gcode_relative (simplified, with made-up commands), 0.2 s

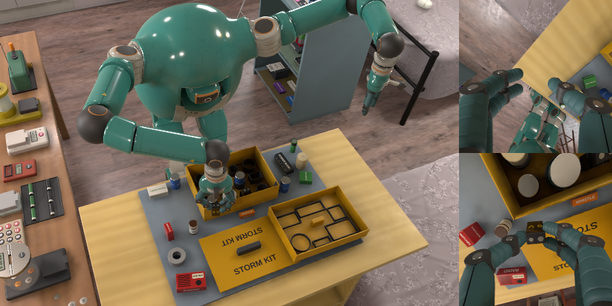R 528 -104 819, 0 0 -100, 31 95 0, 18, tips 0 -18 145, 12 17 147, -12 17 146. L 414 458 928, 0 0 -100, 64 -77 0, 32, tips 0 25 146, 12 -24 147, -12 -24 147. Base. Camera 1184 -361 1893, -59 26 -76, 37 93 3

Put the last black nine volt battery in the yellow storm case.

T1 G91 G1 X-20.4 Y8.5 Z30.1 A0.0 B-0.1 C2.9 S3.6
T1 M100 (thumb) 0.0 1.6 -0.3
T1 M100 (index) 0.0 -0.9 -0.9
T1 M100 (middle) 0.0 -1.1 0.0
